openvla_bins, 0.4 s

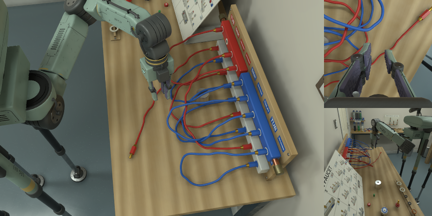R -6 -47 950, 6 60 79, -90 37 -21, 26. Base. Camera 935, 0 -52 -86

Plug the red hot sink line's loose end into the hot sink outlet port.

85 197 121 133 177 212 55 128 128 128
